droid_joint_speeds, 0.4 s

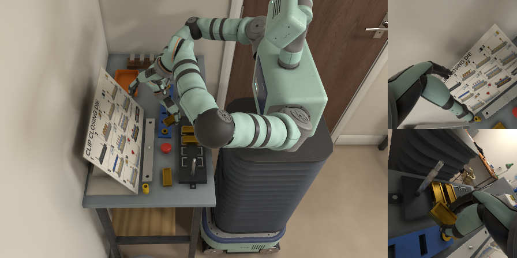R joints 62 47 -70 96 130 -82 -54, 388 -101 76, 0 -2 -100, -62 79 -1, 28, tips 13 18 104, 19 59 105, 5 59 105. L joints 119 54 -83 111 112 -96 115, 465 52 391, 0 0 -100, -100 0 0, 81, tips 13 10 103, 18 -89 104, 3 -90 105. Torso joints 287. Base. Camera 392 822 1195, -6 -61 -79, -100 4 5

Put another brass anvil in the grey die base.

[0.00, -0.18, -0.16, 0.53, -0.98, 0.76, 1.20, 0.83, 0.000, 0.000, 0.000, 0.000, 0.000, 0.000, 0.000, 0.000, 0.000, 0.00, 0.00, 0.00, 0.00, 0.00, 0.00, 0.00, 0.00, 0.000, 0.000, 0.000, 0.000, 0.000, 0.000, 0.000, 0.000, 0.000, 0.000, 0.000, 0.000, 0.000]
